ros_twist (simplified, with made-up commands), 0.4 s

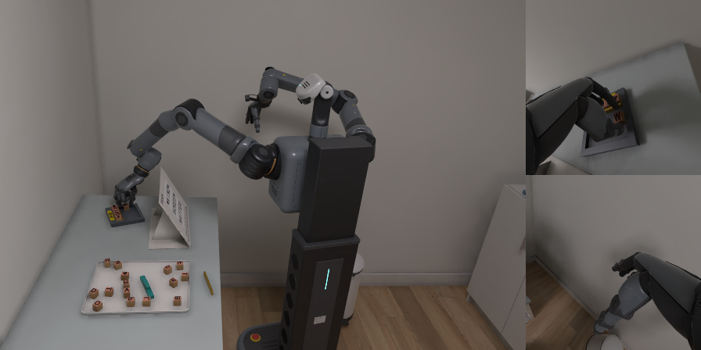R 498 86 331, 0 0 -100, 100 0 0, 96, tips 17 -13 122, 29 106 123, 6 107 125, -18 107 121. L 416 643 39, 0 2 -100, 38 -92 -2, 16, tips 16 -24 124, 26 -69 125, 6 -44 68, -13 -41 61. Base. Camera -1256 693 959, 85 -32 -42, -32 -94 8

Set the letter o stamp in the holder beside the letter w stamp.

right_twist: {linear: {x: 0.000, y: 0.000, z: 0.000}, angular: {x: 0.00, y: 0.00, z: 0.00}}
right_gripper: {position: 0.096}
right_thumb: {thumb_x: 0.000, thumb_y: 0.000, thumb_z: 0.000}
right_index: {index_x: 0.000, index_y: 0.000, index_z: 0.000}
right_middle: {middle_x: 0.000, middle_y: 0.000, middle_z: 0.000}
right_ring: {ring_x: 0.000, ring_y: 0.000, ring_z: 0.000}
left_twist: {linear: {x: -0.101, y: 0.023, z: 0.097}, angular: {x: -0.04, y: 0.04, z: 0.10}}
left_gripper: {position: 0.016}
left_thumb: {thumb_x: 0.000, thumb_y: 0.000, thumb_z: 0.000}
left_index: {index_x: 0.000, index_y: 0.000, index_z: 0.000}
left_middle: {middle_x: 0.000, middle_y: 0.003, middle_z: 0.011}
left_ring: {ring_x: 0.001, ring_y: 0.000, ring_z: 0.005}
cmd_vel: {linear: {x: 0.000, y: 0.000}, angular: {z: 0.000}}
